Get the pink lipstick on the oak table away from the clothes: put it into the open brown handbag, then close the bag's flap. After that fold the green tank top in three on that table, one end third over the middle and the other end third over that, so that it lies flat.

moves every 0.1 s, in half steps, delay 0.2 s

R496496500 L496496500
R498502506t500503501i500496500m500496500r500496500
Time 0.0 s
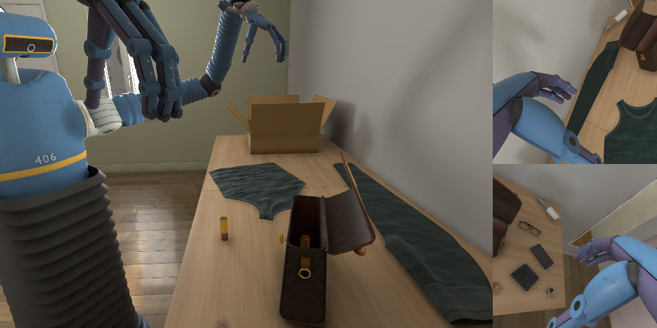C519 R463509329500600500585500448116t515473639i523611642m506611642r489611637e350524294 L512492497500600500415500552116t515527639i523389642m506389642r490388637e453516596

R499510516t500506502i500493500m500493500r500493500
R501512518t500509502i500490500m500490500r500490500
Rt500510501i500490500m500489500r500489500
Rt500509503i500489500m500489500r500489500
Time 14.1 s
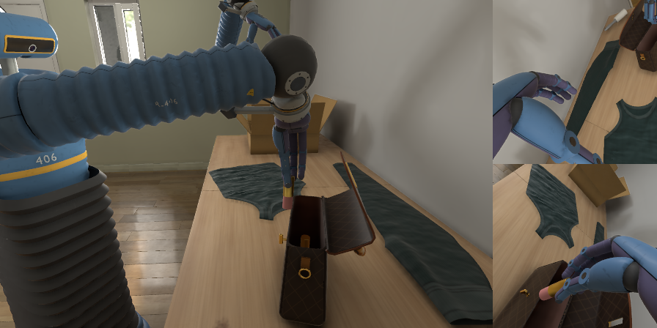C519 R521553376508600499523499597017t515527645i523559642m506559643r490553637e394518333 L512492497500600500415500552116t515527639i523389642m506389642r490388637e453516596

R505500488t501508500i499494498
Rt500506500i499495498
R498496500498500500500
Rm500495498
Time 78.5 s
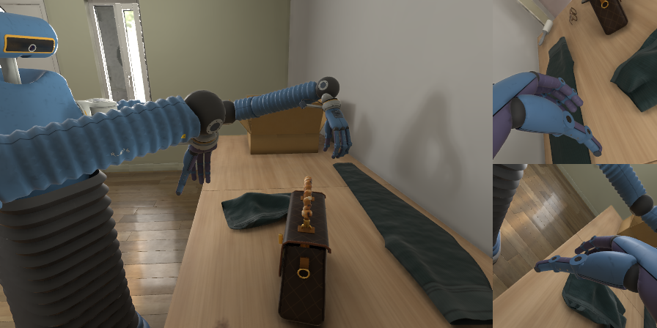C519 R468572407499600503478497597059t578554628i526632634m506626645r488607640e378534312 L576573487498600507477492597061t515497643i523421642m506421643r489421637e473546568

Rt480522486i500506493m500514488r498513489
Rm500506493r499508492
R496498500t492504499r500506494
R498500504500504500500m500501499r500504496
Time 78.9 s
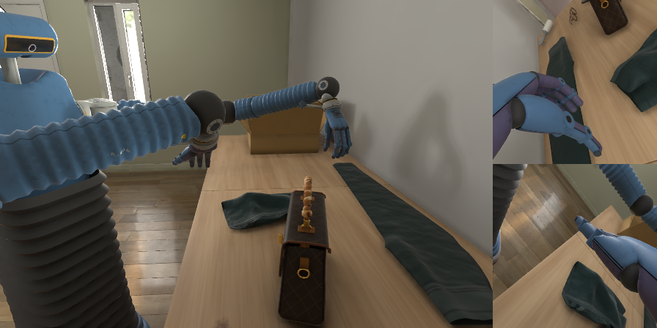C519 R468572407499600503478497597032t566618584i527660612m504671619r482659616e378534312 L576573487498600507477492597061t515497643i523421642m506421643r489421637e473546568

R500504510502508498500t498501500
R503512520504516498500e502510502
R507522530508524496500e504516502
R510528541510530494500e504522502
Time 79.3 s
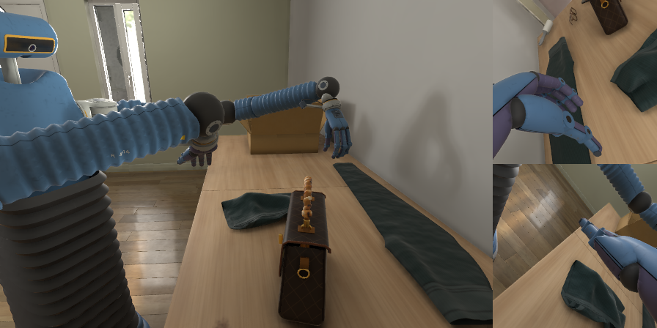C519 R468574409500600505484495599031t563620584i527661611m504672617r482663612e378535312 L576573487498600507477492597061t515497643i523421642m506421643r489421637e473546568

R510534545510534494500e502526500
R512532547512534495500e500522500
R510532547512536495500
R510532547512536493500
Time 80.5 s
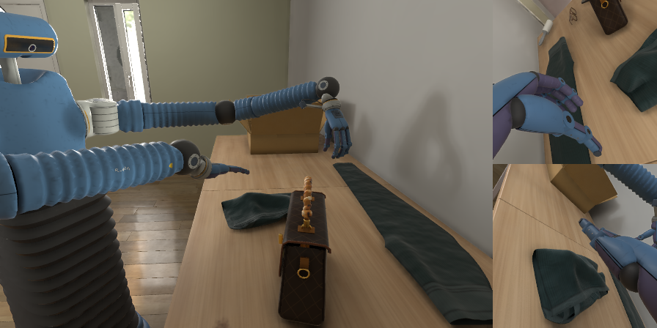C519 R478596438519596519552473581031t562620584i527661611m504672618r482663612e379533314 L576573487498600507477492597061t515497643i523421642m506421643r489421637e473546568

R508534546510534494500e523618521
R510534545510536492500e519646527
R510534543512536493500
R508536536510530494500
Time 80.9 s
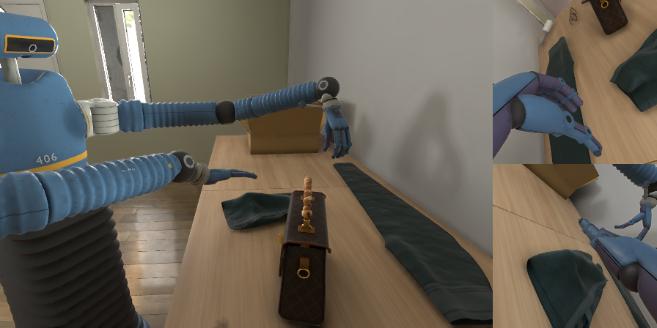C519 R481603448527594521568466565031t562620584i527661611m504672618r482663612e384542318 L576573487498600507477492597061t515497643i523421642m506421643r489421637e473546568

R507540528506524494500
R503542520502514496500
R501544512
R500542504e499534514
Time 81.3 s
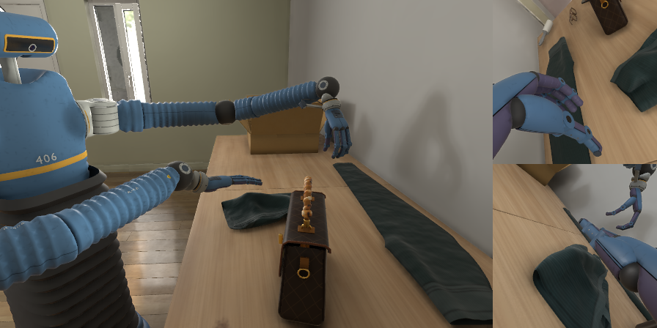C519 R484613455534592520579460547031t562620584i527661611m504672618r482663612e385572326 L576573487498600507477493597061t515497643i523421642m506421643r489421637e473546568

R498544502e497532512
R498542500e496532510
R496544500e496534510
R494524498e496522506
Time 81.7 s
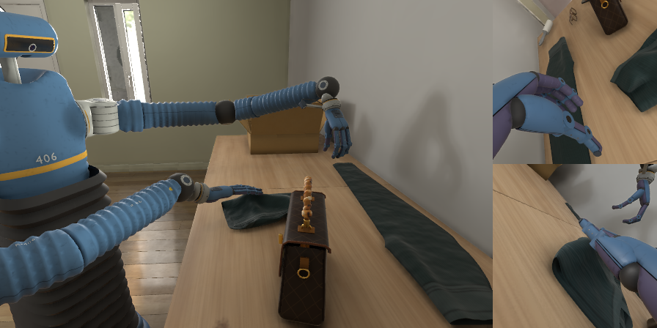C519 R484621456535592520579460547031t562620584i527661611m504672618r482663612e385577327 L576573487498600507477492597061t515497643i523421642m506421643r489421637e473546568

R490500496e498504498
R484462491e500480490
R477436487e501462482
R477418485e501448478
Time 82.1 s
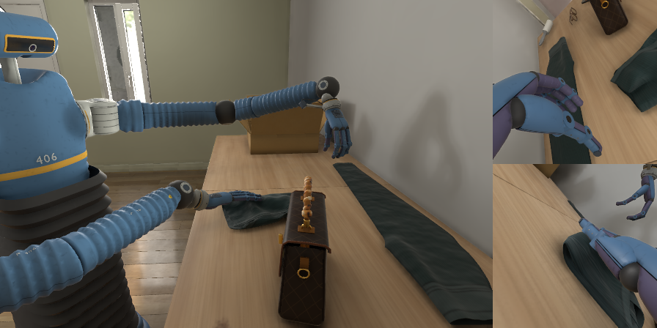C519 R483625455535592520579460547031t562620584i527661611m504672618r482663612e383582327 L576573487498600507477493597061t515497643i523421642m506421643r489421637e473546568

R475416485e501444480
R475416487e501444482
R475416487e501444482
R477422487e501448484
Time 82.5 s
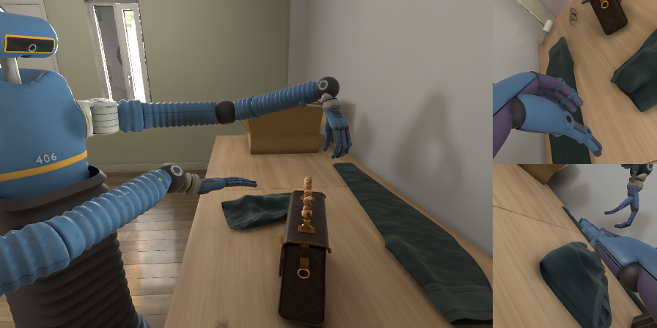C519 R478609453535591520579460547031t562620584i527661611m504672618r482663612e383572322 L576573487498600507477492597061t515497643i523421642m506421643r489421637e473546568

R480430489e499454486
R484446493e500466492
R488464495e500478496
R492484496e502492500
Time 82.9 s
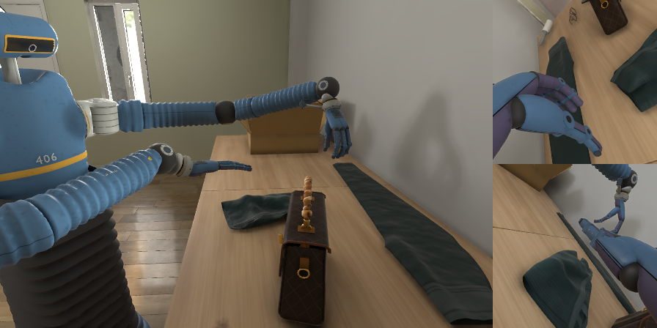C519 R474594450535591520579460547031t562620584i527661611m504672618r482663612e382561318 L576573487498600507477492597061t515497643i523421642m506421643r489421637e473546568

Re502496500
hold
R498496500
hold
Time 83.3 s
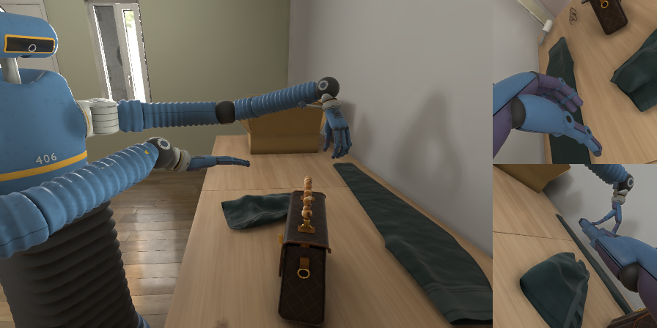C519 R473591450535592520579460547031t562620584i527661611m504672618r482663612e381558317 L576573487498600507477492597061t515497643i523421642m506421643r489421637e473546568

hold
hold
hold
hold
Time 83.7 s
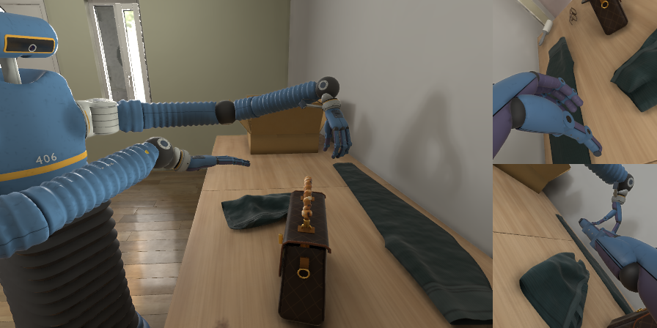C519 R473591450535592520579460547031t562620584i527661611m504672618r482663612e381558317 L576573487498600507477493597061t515497643i523421642m506421643r489421637e473546568

hold
hold
hold
hold
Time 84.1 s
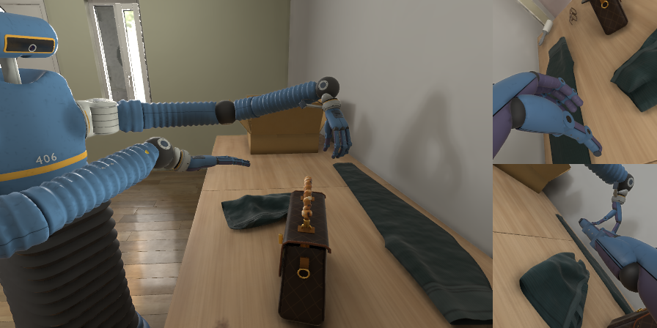C519 R473591450535592520579460547031t562620584i527661611m504672618r482663612e381558317 L576573487498600507477492597061t515497643i523421642m506421643r489421637e473546568

done
